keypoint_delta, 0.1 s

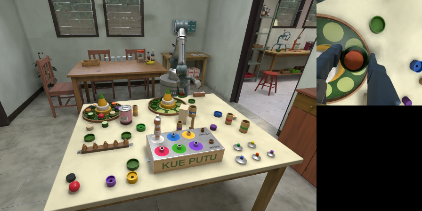R 250 576 1354, 22 96 16, 85 -11 -52, 67. Base. Camera 694, 1 45 89, 100 -1 0

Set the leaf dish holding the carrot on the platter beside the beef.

R472515543503499500496501505 B500500500
